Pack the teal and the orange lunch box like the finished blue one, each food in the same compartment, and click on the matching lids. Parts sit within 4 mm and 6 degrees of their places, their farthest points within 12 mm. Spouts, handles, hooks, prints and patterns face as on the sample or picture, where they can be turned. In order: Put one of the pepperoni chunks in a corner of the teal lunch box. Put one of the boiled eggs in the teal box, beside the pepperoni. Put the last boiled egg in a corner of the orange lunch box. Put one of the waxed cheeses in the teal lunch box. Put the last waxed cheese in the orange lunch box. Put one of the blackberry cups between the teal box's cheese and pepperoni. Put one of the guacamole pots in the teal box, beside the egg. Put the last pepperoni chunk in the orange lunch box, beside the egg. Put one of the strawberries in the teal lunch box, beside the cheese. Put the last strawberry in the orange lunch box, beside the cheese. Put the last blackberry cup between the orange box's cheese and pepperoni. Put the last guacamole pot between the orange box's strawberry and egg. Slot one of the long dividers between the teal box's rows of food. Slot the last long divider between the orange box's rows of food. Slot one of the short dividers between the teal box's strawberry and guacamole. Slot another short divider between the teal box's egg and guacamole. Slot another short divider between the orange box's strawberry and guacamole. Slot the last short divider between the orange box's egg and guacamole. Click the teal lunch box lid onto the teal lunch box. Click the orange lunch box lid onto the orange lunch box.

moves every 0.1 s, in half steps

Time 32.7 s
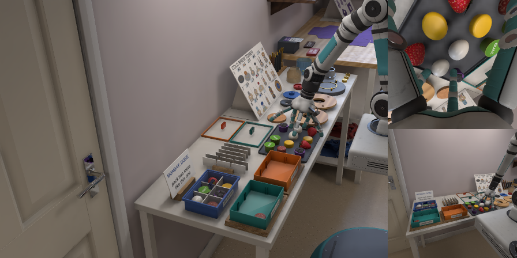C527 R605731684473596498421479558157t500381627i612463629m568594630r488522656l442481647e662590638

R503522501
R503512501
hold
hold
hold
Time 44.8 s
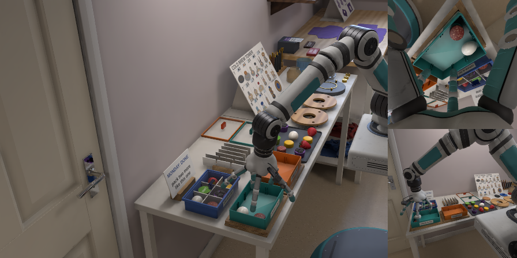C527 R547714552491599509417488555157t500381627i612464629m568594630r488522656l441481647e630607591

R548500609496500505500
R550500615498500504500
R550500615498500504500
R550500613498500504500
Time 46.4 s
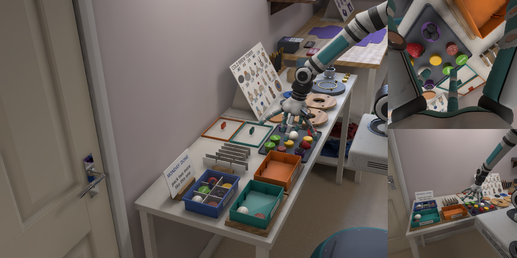C527 R590716653475597499420480556157t500381627i612463629m568594630r488522656l441481647e674587621

R545510609498500504500
R540520596
R525526562
R510528527
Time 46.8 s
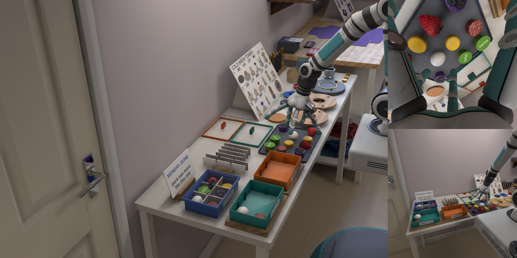C527 R597720670473596498420479556157t500381627i612464629m568594630r488522656l441481647e670587626

R503520508500502500500
R499508503
R500502500
hold
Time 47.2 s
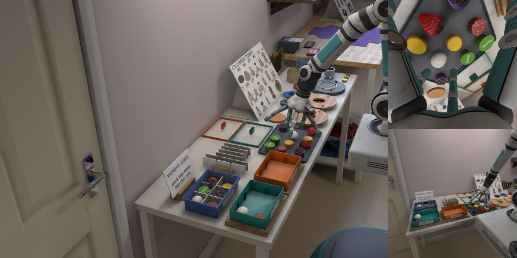C527 R597723671473596498420479557157t500381627i612464629m568594630r488522656l441481647e668588628

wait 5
R500500500
hold
hold
hold
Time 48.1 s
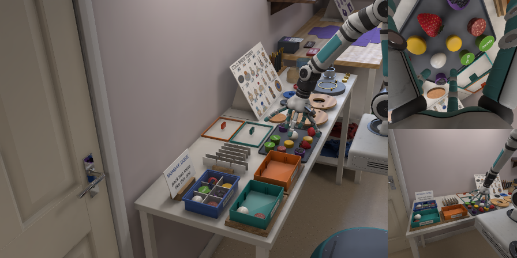C527 R597723670473596498420479557157t500381627i612464629m568594630r488522656l441481647e667588628

R503512501
R504526500
R504536500
R504540500
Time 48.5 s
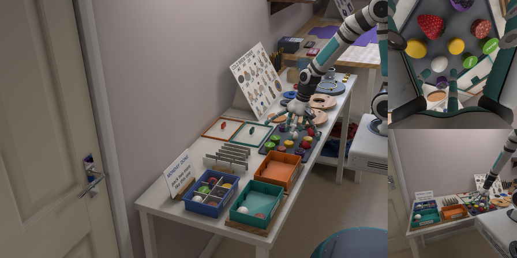C527 R597728670473596498420479557157t500381627i612464629m568594630r488522656l441481647e664589631

R503534501
R501524502
hold
R503502501
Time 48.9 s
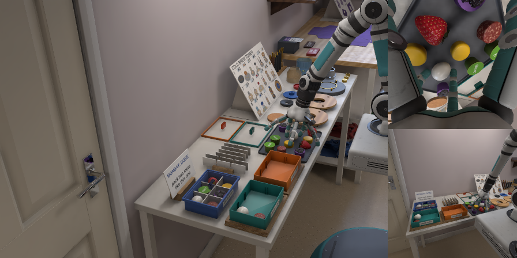C527 R597734670473596498420479557157t500381627i612464629m568594630r488522656l441481647e659590635

hold
hold
Rl510503500
hold
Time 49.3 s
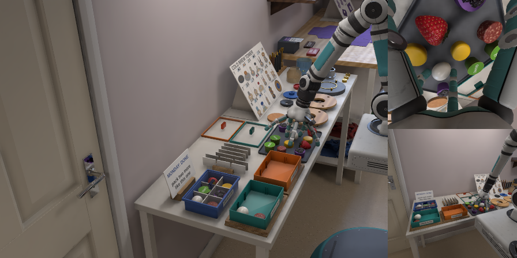C527 R597734670473596498420479557157t500381627i612464629m568594630r488522656l446482647e659590635

hold
Rl504501500
Rl505502499
Rl507503499
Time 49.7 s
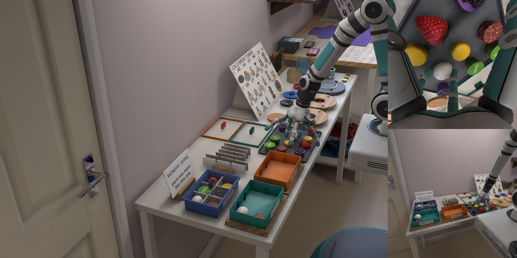C527 R597734670473596498420479557157t500381627i612464629m568594630r489523656l451484647e659590635

Rl507504499
Rl507504499
Rl505504499
Rl502503500
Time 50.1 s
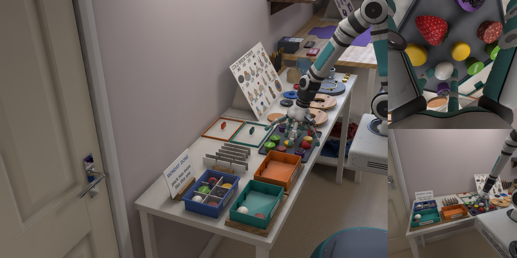C527 R597734670473596498420479557157t500381627i612464629m568594630r490524655l454485646e659590635

hold
hold
R500484500
R500464500
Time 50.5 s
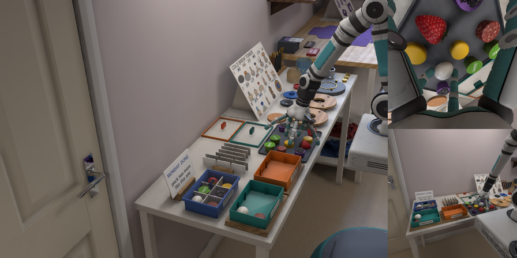C527 R597731670473596498420479557157t500381627i612464629m568594630r490524655l453485647e660590634

R500438496
R496420486
R480436454500502500500
R462466418
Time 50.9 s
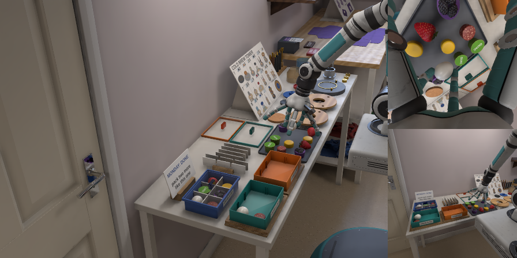C527 R594718663473596498421479558157t500381627i612464629m568594630r490524655l453485647e671587624

R451488401
R450498399498502501500
R450500399
R451500396498502501500
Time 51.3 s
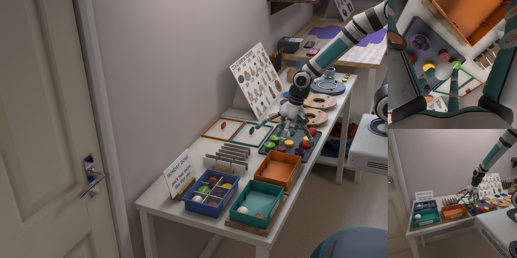C527 R582717640473596499422479559157t500381627i612464629m568594630r490524655l453485647e672587622

R451500396
R451500396498502501500
R449498397
R449498397
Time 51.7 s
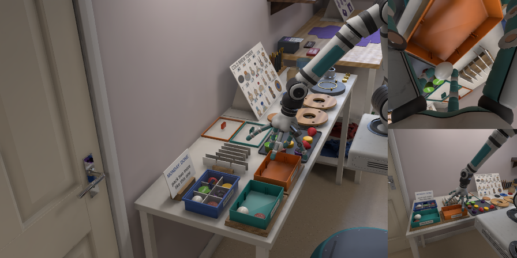C527 R571717617473596500423479560157t500381627i612464629m568594630r490524655l453485647e665588620

R451500396498502501500
R452500398
R453500404
R458500415
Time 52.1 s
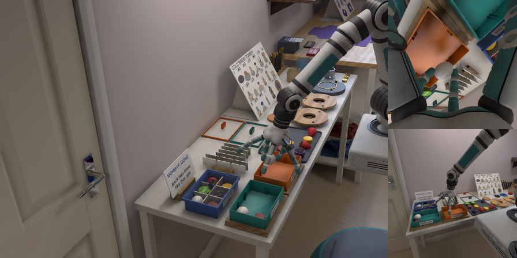C527 R560717595473596500423479561157t500381627i612464629m568594630r490524655l453485647e654590615

R472504442
R487508468498500501500
R495506489
R501504497
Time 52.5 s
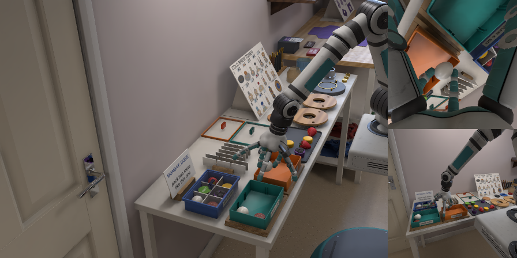C527 R557719589473596500424479561157t500381627i612464629m568594630r490524655l453485647e649592611

hold
hold
R501498502
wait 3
R499516498
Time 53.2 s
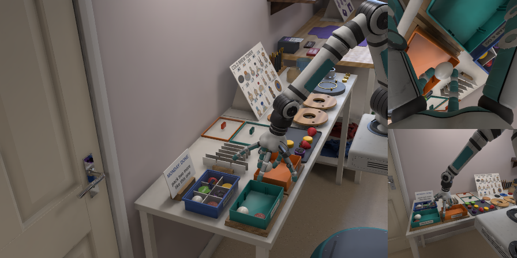C527 R557719589473596499424479561157t500381627i612464629m568594630r490524655l453485647e648592611

R494534499
R496546500
R500548500498500501500
R500536500
